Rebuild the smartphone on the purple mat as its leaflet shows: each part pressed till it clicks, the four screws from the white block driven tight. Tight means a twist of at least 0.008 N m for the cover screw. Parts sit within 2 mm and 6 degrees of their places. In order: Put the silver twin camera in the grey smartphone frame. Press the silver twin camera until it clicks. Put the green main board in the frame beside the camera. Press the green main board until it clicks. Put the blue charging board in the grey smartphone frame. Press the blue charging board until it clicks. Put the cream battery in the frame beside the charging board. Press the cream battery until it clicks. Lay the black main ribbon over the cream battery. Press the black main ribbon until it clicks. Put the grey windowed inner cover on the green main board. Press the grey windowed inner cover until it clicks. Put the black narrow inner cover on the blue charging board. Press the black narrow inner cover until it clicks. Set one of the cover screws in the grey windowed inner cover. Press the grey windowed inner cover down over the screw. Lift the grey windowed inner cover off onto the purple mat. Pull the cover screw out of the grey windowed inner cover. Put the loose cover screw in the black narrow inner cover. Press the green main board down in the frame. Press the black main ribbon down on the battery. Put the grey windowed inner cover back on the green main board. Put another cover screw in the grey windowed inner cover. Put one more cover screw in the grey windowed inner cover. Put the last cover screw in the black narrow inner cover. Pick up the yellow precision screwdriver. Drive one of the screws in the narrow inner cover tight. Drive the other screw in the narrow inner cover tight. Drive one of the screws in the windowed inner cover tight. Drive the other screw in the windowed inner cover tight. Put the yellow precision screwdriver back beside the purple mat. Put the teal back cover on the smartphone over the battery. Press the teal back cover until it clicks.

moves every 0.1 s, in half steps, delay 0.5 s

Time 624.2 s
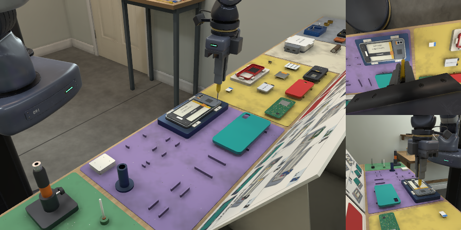C534 R531591430500600500560501580011e462483424

R496500499500616500500
R496500499500614500500
R496500501500614500500
R496500501500606500500
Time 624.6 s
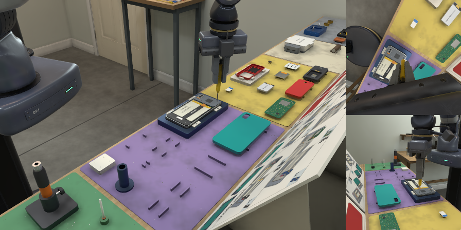C534 R530591430500600500600500505011e462482424

R498500501500568500500
R497500499
hold
hold
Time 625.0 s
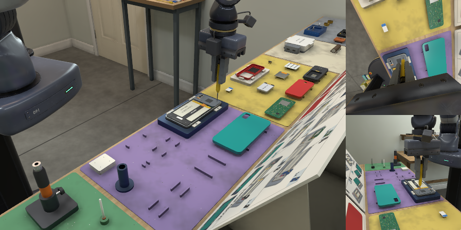C534 R530591430500600500568500426011e462482424

R497498499500500500500
R497496499500492500500
R497496499500450500500
R499496498500408500500
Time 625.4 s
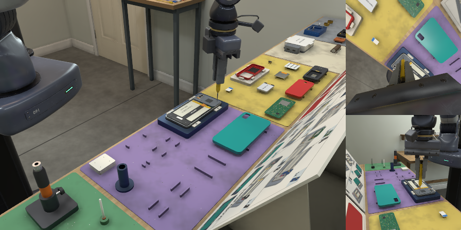C534 R530591431500600500533500405011e462482424

R499496496502388499500
R499498496502384499500
R501498497500386500500
R501498497500386500500
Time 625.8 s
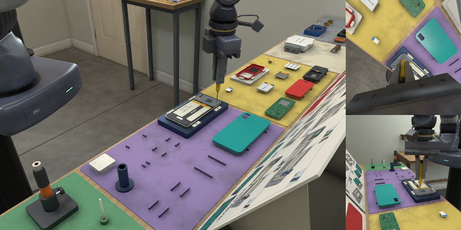C534 R530590430499600500539500408011e462482424

R499498498500386500500
R499498498500386500500
R500498500500386500500
R500498500500386500500
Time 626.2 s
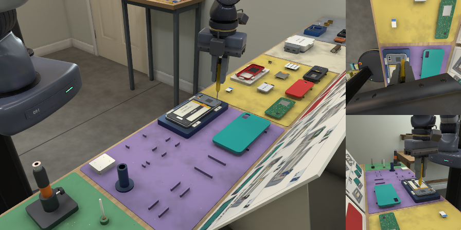C534 R530590430500600500595500468011e462482424

R498498501500386500500
R498498501500384500500
R499498503500384500500
R499498503500384500500
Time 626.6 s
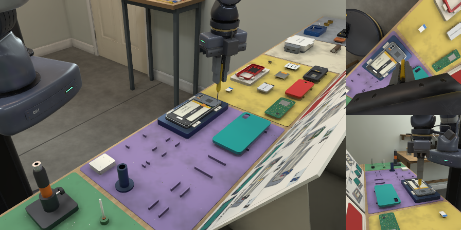C534 R531590430500600500585500553011e462482424

R498498501500386500500
R496498501500384500500
R496498501500386500500
R496498501500386500500
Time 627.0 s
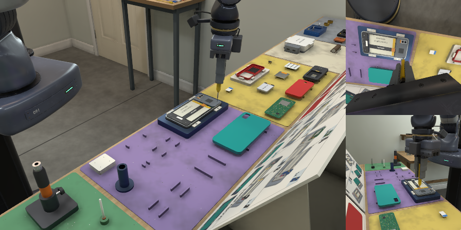C534 R531590430500600500513500599011e462482424

R496498499500386500500
R496498499500384500500
R496498499500384500500
R496498499500384500500
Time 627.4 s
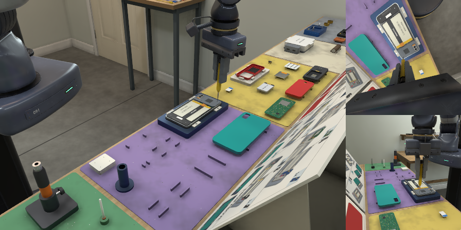C534 R531590431500600500432500573011e462482425

R495498497500384500500
R495498497500384500500
R497498497500384500500
R497498497499394498500
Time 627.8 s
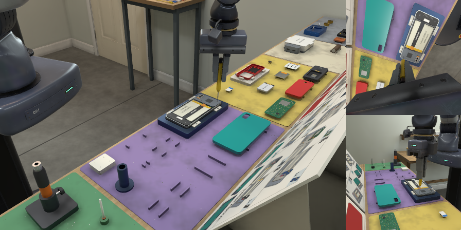C534 R530590431500600500400500495011e462482425

R497498499499434498500
R497498499500478500500
R497498499
hold
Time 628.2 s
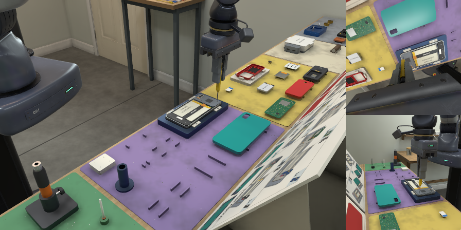C534 R530590431500600500440500420011e462482425

hold
R497500499
R497502499
hold
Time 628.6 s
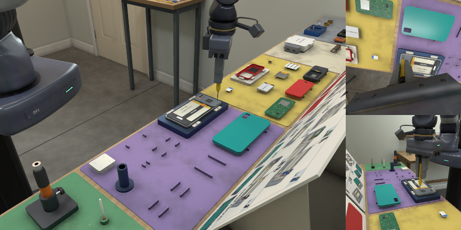C534 R530590431500600500477500403011e461482425

R497500499500498500500
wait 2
R498502501500550500500
R498502501500598500500
R500502500500614500500
